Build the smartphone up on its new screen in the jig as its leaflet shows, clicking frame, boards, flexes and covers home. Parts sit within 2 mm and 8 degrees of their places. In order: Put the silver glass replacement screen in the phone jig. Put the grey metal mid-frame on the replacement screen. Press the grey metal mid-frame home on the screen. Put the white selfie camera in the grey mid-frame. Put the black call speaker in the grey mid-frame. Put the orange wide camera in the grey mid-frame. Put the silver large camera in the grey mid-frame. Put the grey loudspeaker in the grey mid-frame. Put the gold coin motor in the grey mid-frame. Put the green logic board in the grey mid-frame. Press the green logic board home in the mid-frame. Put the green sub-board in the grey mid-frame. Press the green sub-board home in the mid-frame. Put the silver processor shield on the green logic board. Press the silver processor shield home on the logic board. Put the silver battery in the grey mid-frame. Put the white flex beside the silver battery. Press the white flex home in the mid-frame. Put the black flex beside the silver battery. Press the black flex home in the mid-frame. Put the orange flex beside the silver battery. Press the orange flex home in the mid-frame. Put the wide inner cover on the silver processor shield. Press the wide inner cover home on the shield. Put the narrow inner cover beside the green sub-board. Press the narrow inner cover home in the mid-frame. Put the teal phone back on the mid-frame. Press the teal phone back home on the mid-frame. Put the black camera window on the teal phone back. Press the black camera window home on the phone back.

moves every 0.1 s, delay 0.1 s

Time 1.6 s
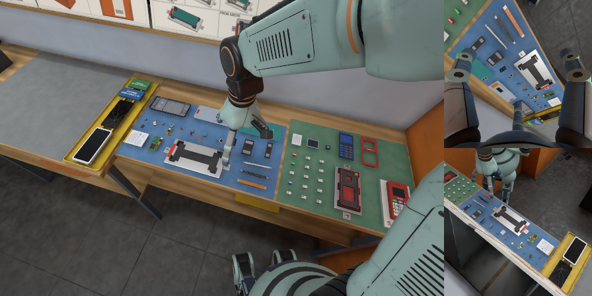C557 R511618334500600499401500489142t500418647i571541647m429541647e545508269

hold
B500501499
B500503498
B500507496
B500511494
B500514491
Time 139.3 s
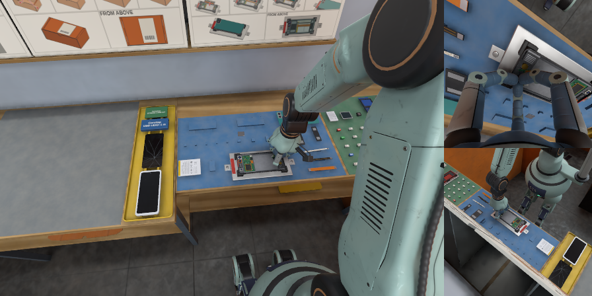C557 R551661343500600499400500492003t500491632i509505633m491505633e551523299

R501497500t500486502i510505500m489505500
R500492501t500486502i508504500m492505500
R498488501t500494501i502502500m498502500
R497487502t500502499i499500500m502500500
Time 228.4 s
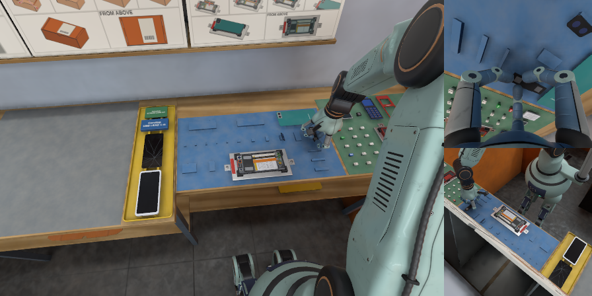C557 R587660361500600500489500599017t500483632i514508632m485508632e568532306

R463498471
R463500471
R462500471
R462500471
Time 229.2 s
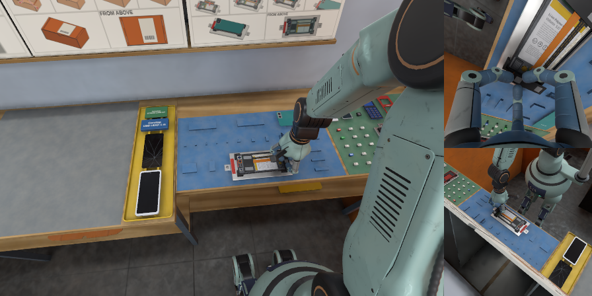C557 R556658337501600500489500599017t500483632i514508632m485508632e553519294

R493502494
R498501499500500501500
hold
hold
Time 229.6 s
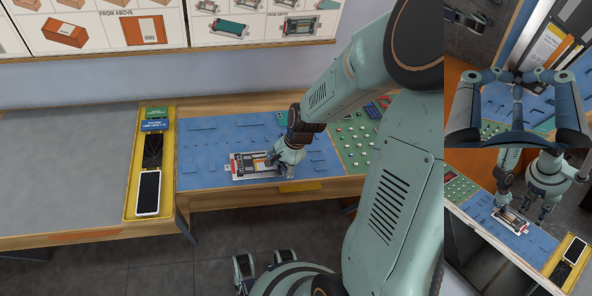C557 R552659334500600500489500599017t500483632i514508632m485508632e552519293

R500502501
R499503502
R499503501
R500502500
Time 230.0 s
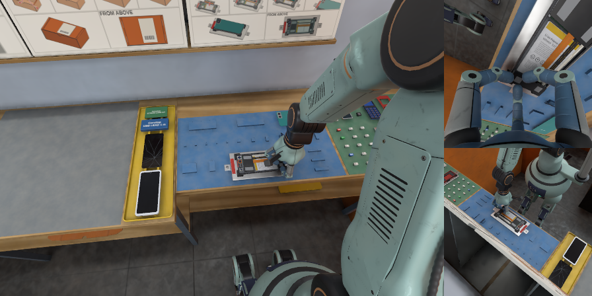C557 R551660334500600500489500599017t500483632i514508632m485508632e552520294

hold
R500501500
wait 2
Ri498499499m503499499
R500501500t500501500i499500500m501500500
R500501497t500499500i501501500m499501500
R501501492t500496500i503502500m497502500
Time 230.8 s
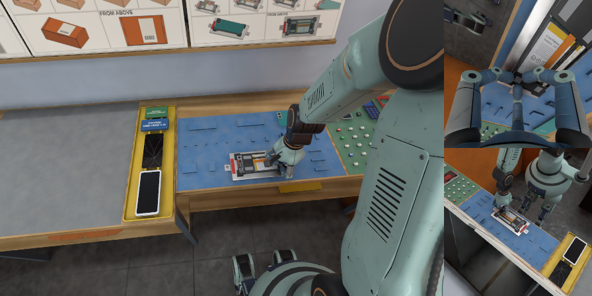C557 R551660334500600500489500599017t500483632i514508632m485508632e552520294

R501501488t500496500
R502500486
R501498491
R500497498
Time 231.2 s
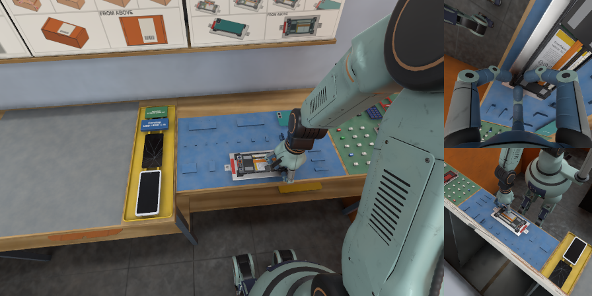C557 R552660330500600500489500599024t500480632i517510632m483510632e552519292

R500495507i500497499
R501493517i500499499
R502495526i501500500
R502497531i500501500
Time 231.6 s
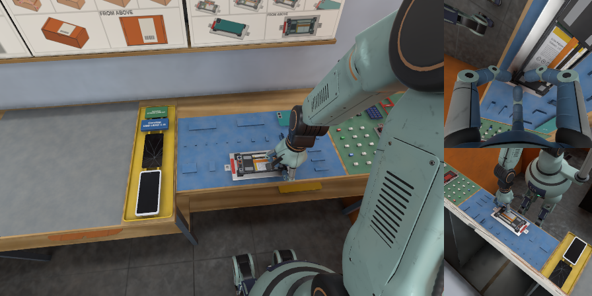C557 R552658332500600500489500599024t500479632i518510632m482510632e552518292

R501498521
R500500507
hold
Rm500501501
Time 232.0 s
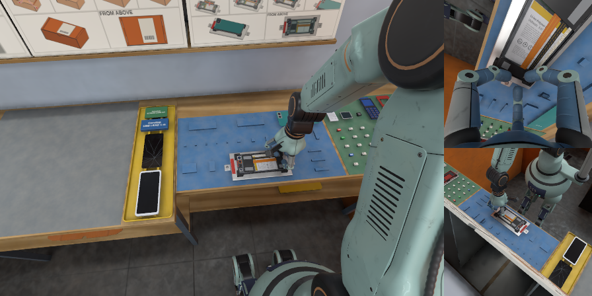C557 R553658341500600499489501599025t500479632i518510632m482510632e552521295

Rt500505501i496498501m504498501
Rt500505498i494496497m506497497
R500501500t500504500i497498500m503498500
R500503499t500506496i491495494m509495494
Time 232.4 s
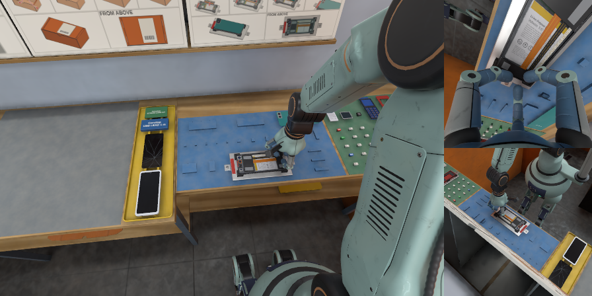C557 R553658341500600499489501599018t500483632i515509632m485509632e552521295

R500505499t500498501i501500501m499500501
R500506499t500505497i493496495m508496495
R500507500t500498502i504502503m496502503
R500508500
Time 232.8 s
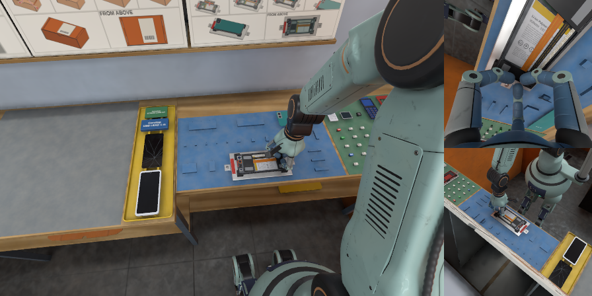C557 R553659340500600500489500599010t500485631i511506630m489506630e552521296

R500508500
R499508500t500497503i504502504
R499509500t500496504i505503505m497502503
Rm496502504
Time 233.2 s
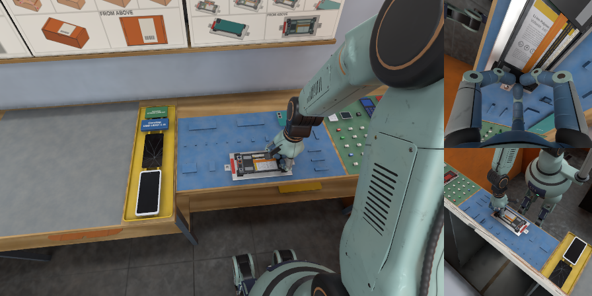C557 R553661341500600500489500599009t500487630i510506629m489507630e552523298

R500507500t500495505i506504506
R500502500t500494506i507504506m495503505
R499495500i508505506
R500491500t500494506i508505506m495503505
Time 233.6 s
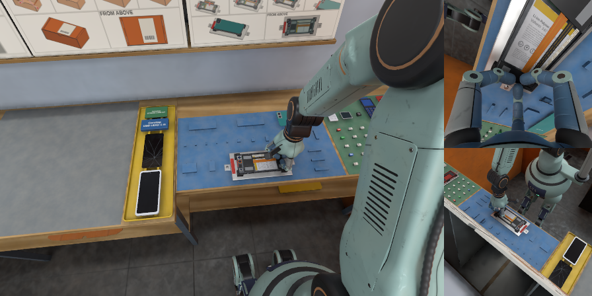C557 R553661341500600500489500599011t500486631i511506631m488507631e552522297

R500488499t500497502i503502502m498501501
R500485499t500502498i498499498m501499498
R500484500t500503497i496498497m502499498
R500490500i496498497
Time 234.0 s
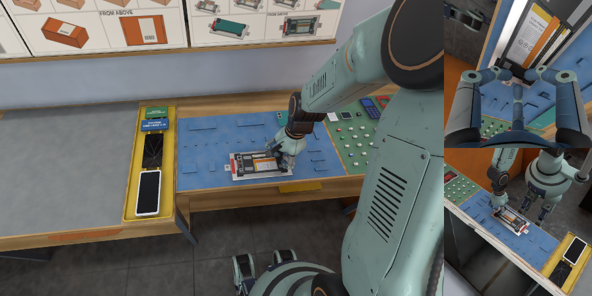C557 R552656340500600500489500599022t500481635i518510635m484509634e552519293

hold
Rt500501499
hold
hold
Rt500492507i507504507m494504506
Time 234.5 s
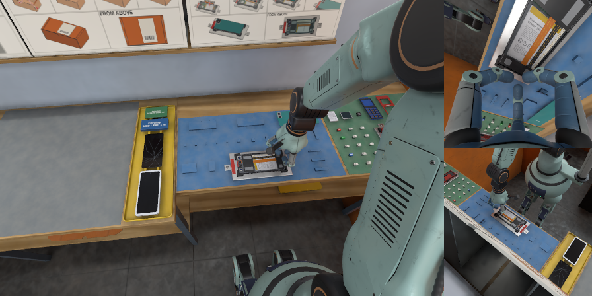C557 R552653340500600500489500599017t500484632i514508632m485508633e552518292

Rt500475515i524514516m476514515
Rt500449516i543524516m458524516
Rt500448508i544525508m456525508
Rt500461499i536520499m465520499
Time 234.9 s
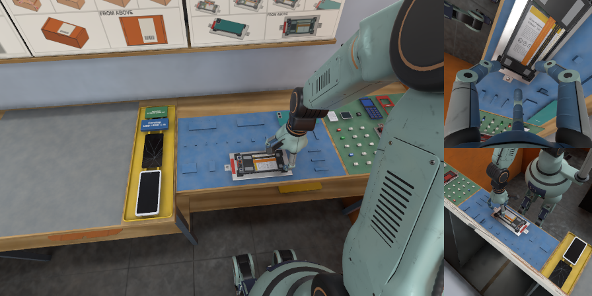C557 R552653340500600500489500599087t500447650i544526650m456526650e552518292

Rt500480496
Ri509505497
hold
Rt500501500i499500499m501500499
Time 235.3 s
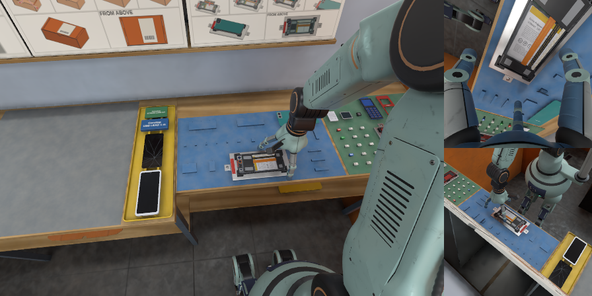C557 R552653340500600499489500599142t500418647i571540647m430540647e552518292

R502500505500497500500t500516500i490494500m510495500
R504500511500494500500t500514500i490494500m510494500
R508500522501491500500i490494500m509494500
R512500532501489499500t500505499i491495499m509495499
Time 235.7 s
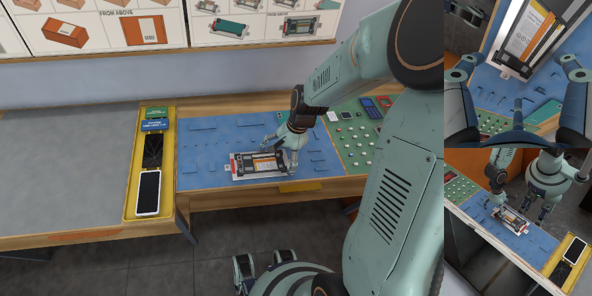C557 R554653344500600500483500599123t500432647i561535647m439535647e552519293

R514500539500488499500t500504500i496498500m507496500
R515500543500488500500t500505500i496498500m503498500
R516500544501488500500t500499500i497498500m502499500
R516499544501487500500t500507501i482490500m516490500
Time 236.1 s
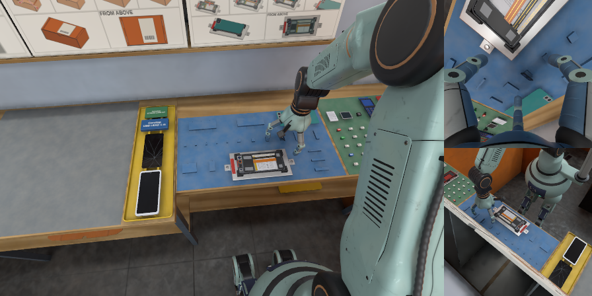C557 R560653361500600500466500594110t500437647i555532647m446531647e555525301

R515499543501487500500t500502500i498499500m502499500
R515500543501487499500t500507500i493496500m507496500
R514502540501488499500t500500499i507504499m493504499
R513503535501488500500i505503500
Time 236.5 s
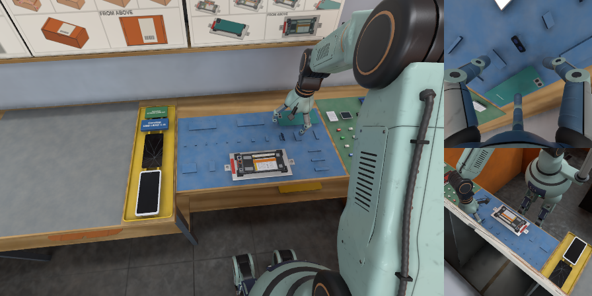C557 R566653380500600500448500585095t500442647i547527647m453527647e558535310

R509506525502491500500t500498500
R505510513502494500500
R501508504m499501500
R500503501
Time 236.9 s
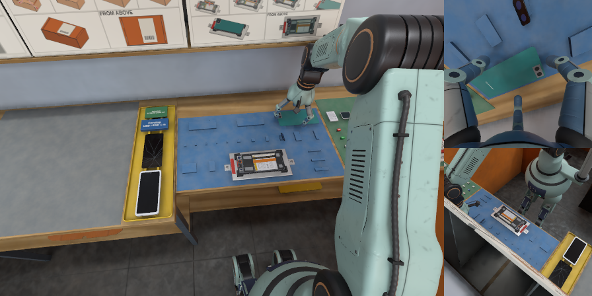C557 R570657389500600501438499579104t500440647i552530647m448530646e561543316

hold
R500500500
hold
R500501501
R500503503499501499500
R499506504
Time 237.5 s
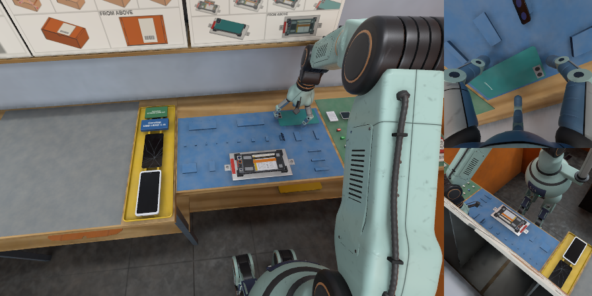C557 R570657389500600502438499579104t500440647i552530647m448530646e561544317

R499509505499502500500
R500509503
R500507502
R500505500
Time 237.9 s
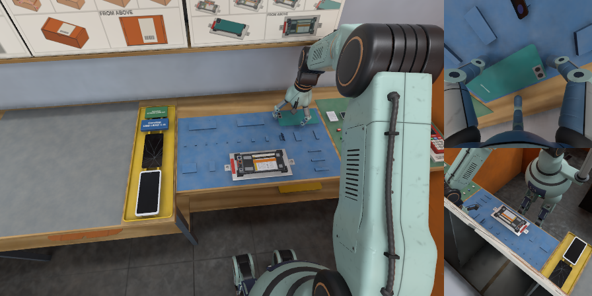C557 R569660391500600500440500580104t500440647i552530647m448530646e560547319

R500504500
hold
hold
hold
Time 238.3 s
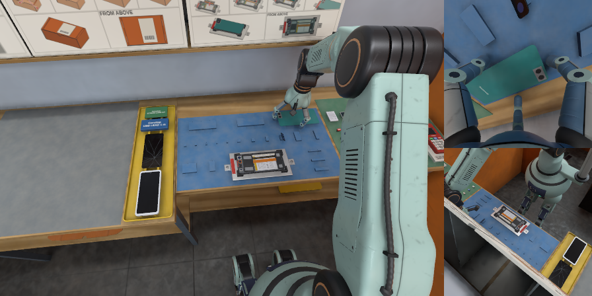C557 R569662391500600500440500580104t500440647i552530647m448530646e561548320

Rt500506500i497498500m505497501
hold
Ri497498500m504497500
Ri497498500m504498500
Ri497498500m503498500
Rt500501500i496498500m504498500
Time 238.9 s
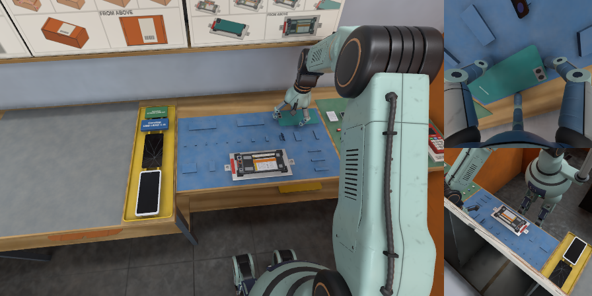C557 R569662391500600500440500580093t500446647i548528647m453527647e561548320

Rt500502500i496498500m504498500
Rt500503500i496498500m504498500
Rt500503500i496498500m504498500
Rt500504500i496498500m504497500
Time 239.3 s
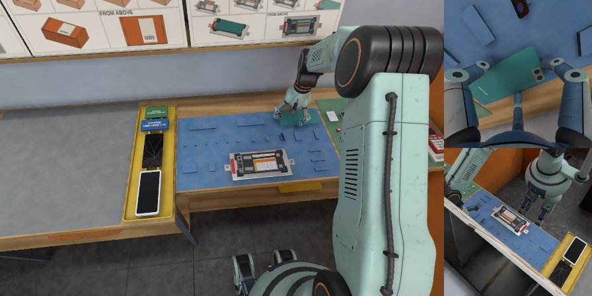C557 R569662391500600500440500580086t500448647i544526647m457525647e561548320

Rt500504500i496498500m504497500
Rt500501500i499500500m501499500
Rt500503499i495497499m505497499
Rt500505500i493496499m507496499
hold
Rt500507499i492495499m508495499
Rt500508499i491495499m508495499
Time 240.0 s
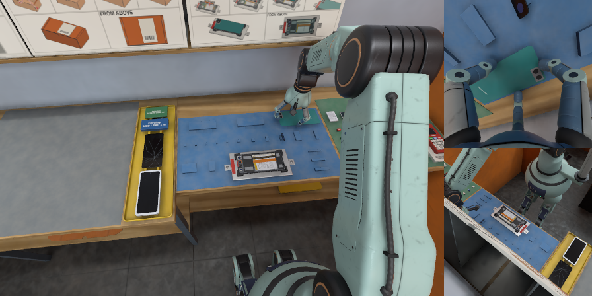C557 R569661391500600501440500580076t500452647i540523646m462522646e561548320

Rt500508499i491495499m510494498
R500501499t500507499i491495499m510494498
Ri490495499m511494498
R500501500t500507499
hold
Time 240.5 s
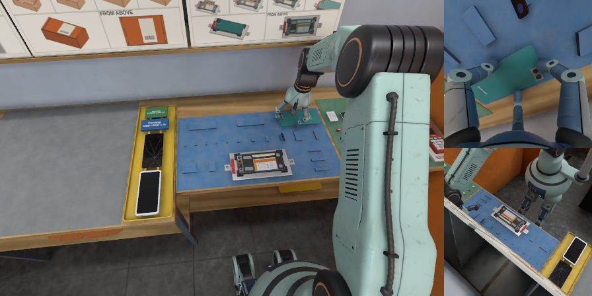C557 R569661391500600500440500580071t500455646i537522646m463521646e561548320

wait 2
R500498500
R500496499
R501495495
R500495490
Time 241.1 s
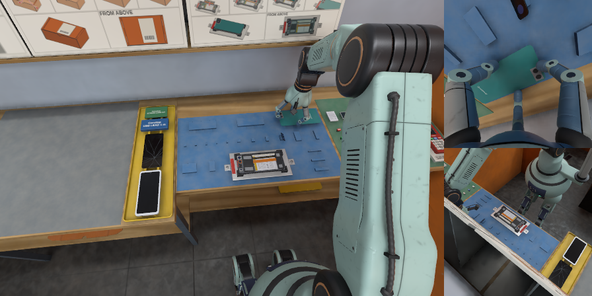C557 R569660390500600500440500580071t500455646i537521647m463522646e561547319

R497492489
R491489488
R482489480
R475490471
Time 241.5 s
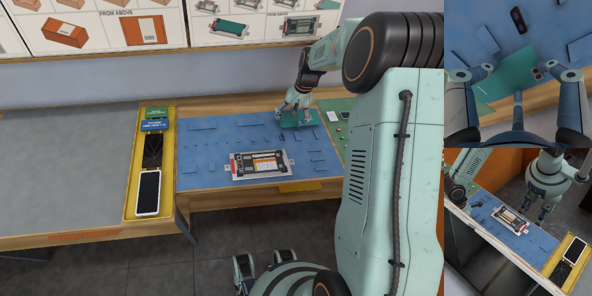C557 R567656385500600501440500580071t500455646i537521647m463522646e559542316

R470493466
R468498464
R467500464499499500500
R468500464
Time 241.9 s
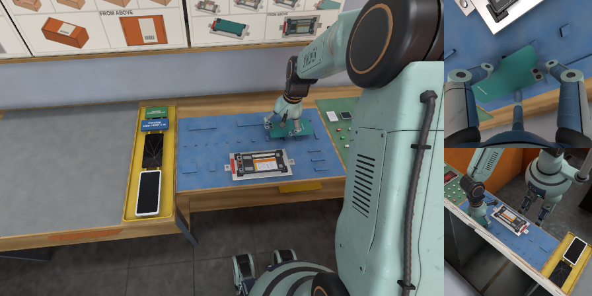C557 R554654370501600501440500580071t500455646i537521647m463521646e554532308

R468500463
R467500463
R467500463
R468501464
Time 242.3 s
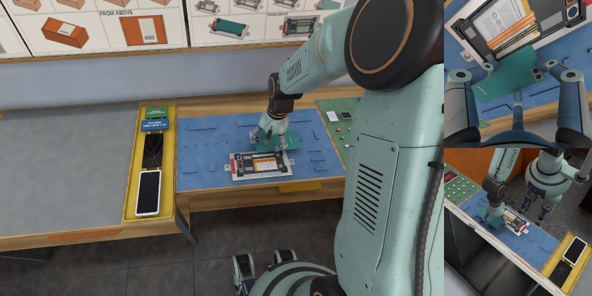C557 R540654354501600501439500579071t500455646i537521647m463521646e547524300

R469501465
R471501467
R478502475499499501500
R486502484
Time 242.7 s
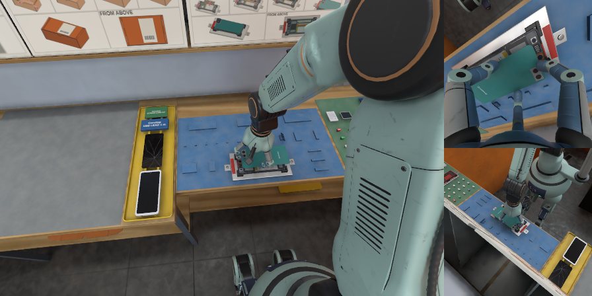C557 R527654339501600501439500579071t500455646i537521647m463521646e542520293

R494502493
R498501498
hold
hold
R501501501
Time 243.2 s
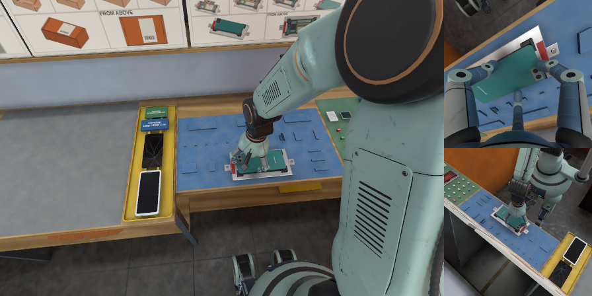C557 R525655337500600500439500579071t500455646i537521647m463521646e540519291

R501502501500501501500
R501503501
R500502500500500501500
R500501500
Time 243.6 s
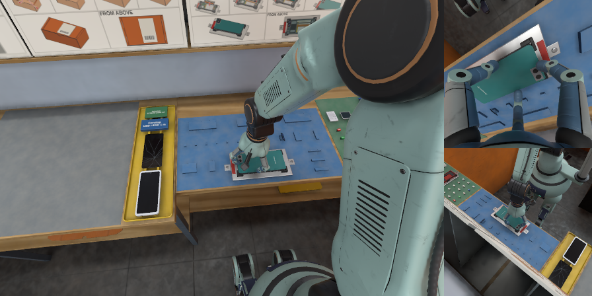C557 R525656337499600500439500579071t500455646i537521647m463521646e541520292

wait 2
Ri491495498
Rt500503500i495497499m506496499
Rt500496500i504502500m497502500
Rt500491500i509506500m490506500
Rt500490500i511507500m489507500
Rt500491500i508505500m491505500
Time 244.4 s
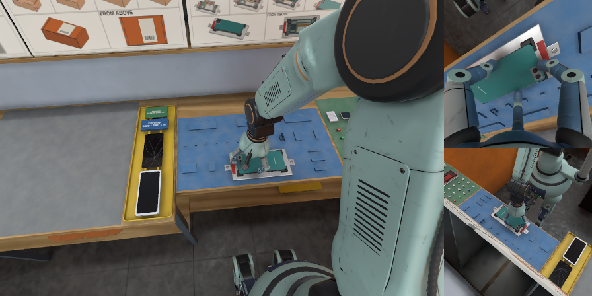C557 R525656337499600500439499579077t500452646i540523647m461523647e541520292

Rt500497500m496502500
hold
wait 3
R500499500
R501497501
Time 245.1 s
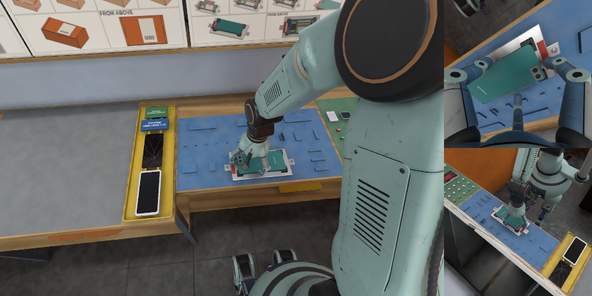C557 R525656337499600500439499579094t500445646i548528647m452528647e541520292

R508495505
R518494510500500499500
R527495516
R531496518500500499500
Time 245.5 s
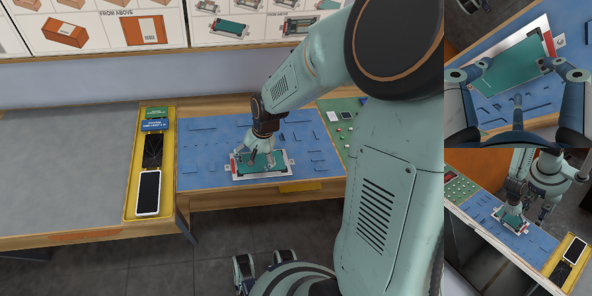C557 R530654340499600500439500579094t500445646i548528647m452528647e543519292

R521498512
hold
R500500500500500499500
hold
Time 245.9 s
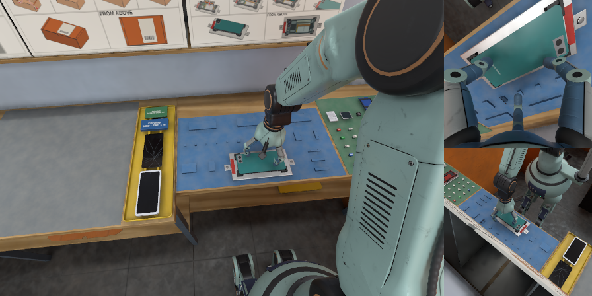C557 R537653344500600500439500579094t500445646i548528647m452528647e546520293

hold
R500504500
R499507500
R499508500
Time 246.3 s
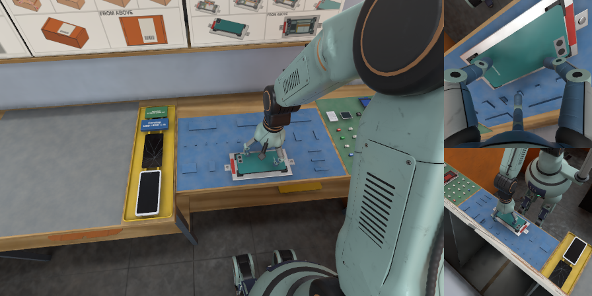C557 R537654344500600500439501579094t500445646i548528647m452528647e546520294

R500507500
R500508500
R500511500i499500500
R500513500
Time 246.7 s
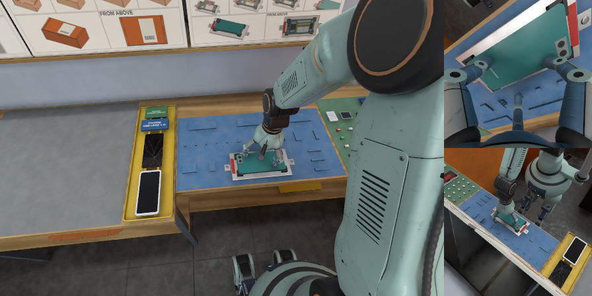C557 R537656345500600500439500579095t500444646i548527646m452528647e545521296

R500514500t500501501i499500501
R501514499i499500502
R501512499
R501505499i499500503
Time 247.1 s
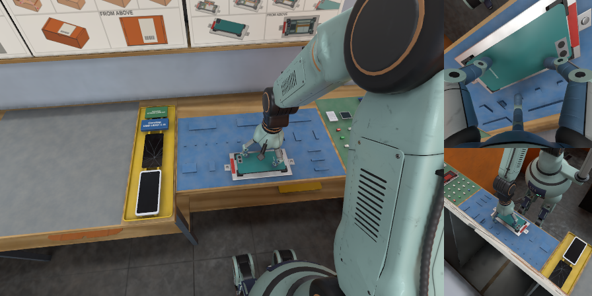C557 R537657345499600498439501579095t500444646i548528645m452528647e545522297

R501497499t500502501
R500492499
R500489500t500501500
R500492500t500499500i500500499
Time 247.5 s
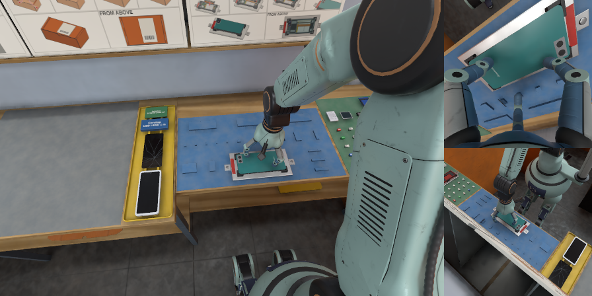C557 R537654344500600499439501579093t500446647i547528648m452528647e546521295

hold
R500499500
hold
hold
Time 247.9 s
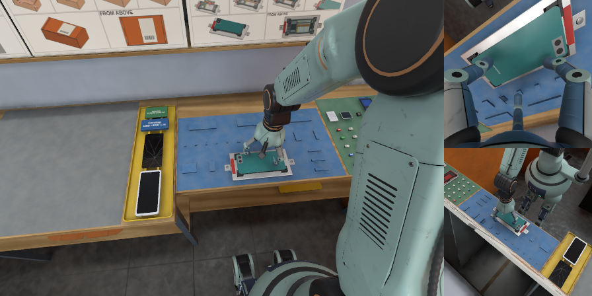C557 R537653344500600500439500579094t500445647i547528647m452528647e546520293

Rt500496501i504502501m497502501
Rt500487502i511506502m489506502
Rt500482501i519510501m482510501
Rt500479499i519511499m481511499
hold
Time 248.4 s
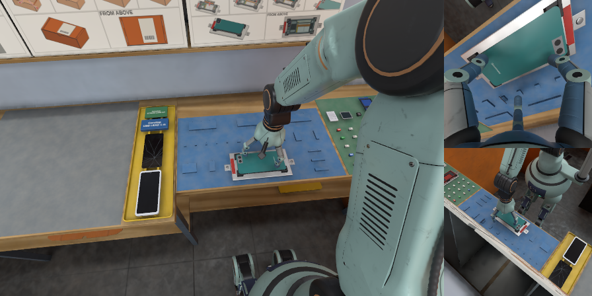C557 R537653344500600500439500579118t500433649i558534649m442534649e546520293

Rt500490498
Rt500496499i502501499
Rt500499500
Rt500506500i496497500m504497500
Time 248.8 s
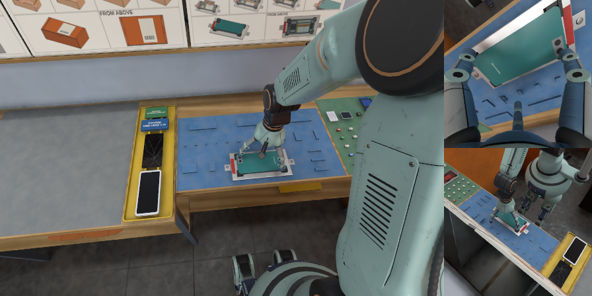C557 R537653344500600500439500579142t500417647i570541647m430541647e546520293

R501500501t500513500i490494500m510494500
R502500502i490494500
R504500504t500509499i491495499m509495499
R506500505t500506500i491495500m509495500
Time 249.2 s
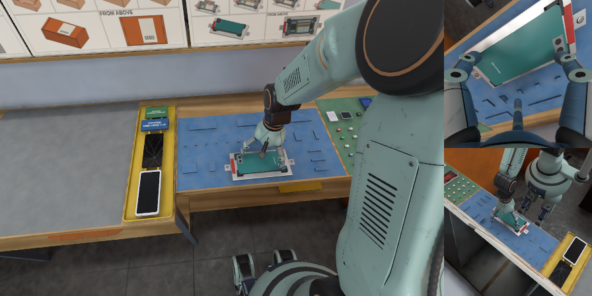C557 R537653345500600500439500579126t500429647i562535647m438535647e546520293

R507501506t500506500i490494500m509495500
R506501506t500506500i489494500m510495500
R506500507t500507500i490494500m509495500
R506499507500501500500t500507500i490494500m509495500
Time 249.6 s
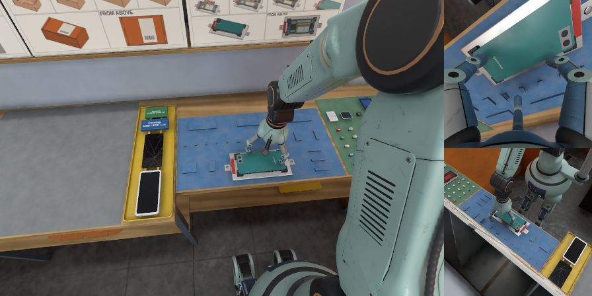C557 R540653347500600500439501579104t500437647i550529647m449530647e547521295

R507500506t500508500i490494499m510494500
R507500506t500508500i490494495m510494497
R506500507t500509500i490494491m510494493
R506500507t500509500i489494488m510494489
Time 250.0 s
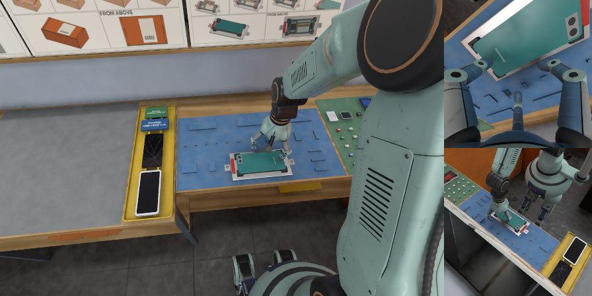C557 R542653349500600499440501580083t500445647i540523646m459524647e548522296

R507500506t500511496i490494491m510494489
R507500506t500512491i491495494m510494492
R507500506t500512488i493496498m509495496
R506500506t500512490m502499499
